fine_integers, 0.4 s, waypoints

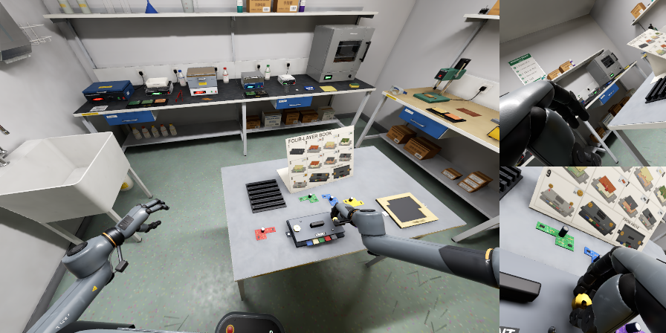R 514 -364 53, 0 0 -100, 99 -10 0, 17, tips 15 29 123, 25 61 124, 6 65 124, -14 43 57. L 438 361 171, 58 -27 -77, -69 32 -64, 46, tips 17 -15 123, 26 -78 125, 6 -78 125, -13 -40 67. Base. Head 3 45. Camera 132 5 751, 71 3 -70, 5 -100 0
51434,-36449,5260,-23315,-21051,-28,1723,1535,2943,12302,2483,6149,12400,560,6483,12355,-1355,4280,5655,43787,36078,17078,-14267,22308,-8120,4621,1690,-1520,12344,2637,-7810,12510,560,-7771,12470,-1311,-4026,6671,0,0,0,475,7793

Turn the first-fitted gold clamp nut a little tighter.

51398,-36653,5163,-25328,-18665,28,284,2446,6057,11043,2383,4549,11802,560,4989,11755,-1347,4290,5658,43793,36082,17133,-14365,22302,-8146,4645,1699,-1525,12346,2607,-7830,12511,560,-7783,12472,-1336,-4077,6632,2,-20,-4,451,7793
